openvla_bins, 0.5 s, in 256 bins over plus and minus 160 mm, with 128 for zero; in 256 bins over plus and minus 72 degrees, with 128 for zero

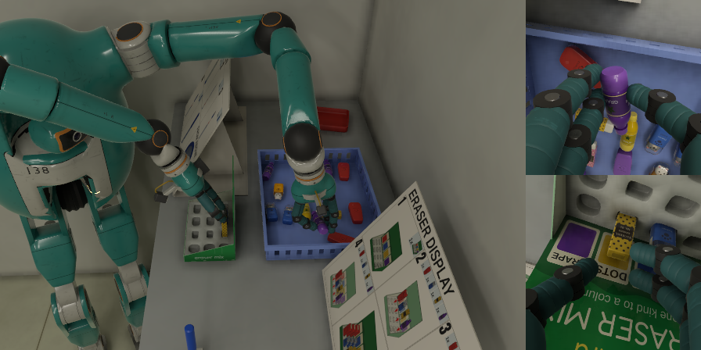R -98 83 1093, 50 67 55, -34 -43 84, 24, tips 0 -21 145, 12 21 147, -12 20 146. L 128 105 1072, 23 71 67, -97 24 8, 16, tips 0 19 144, 12 -16 156, -12 -13 157. Base. Camera 862, 2 -76 -65

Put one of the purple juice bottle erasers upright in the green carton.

122 121 122 128 128 128 49 128 128 128 128 128 128 128 129 128 128 128 128 128 128 128 2 128 128 128 128 128 128 128 128 128 128 128 128
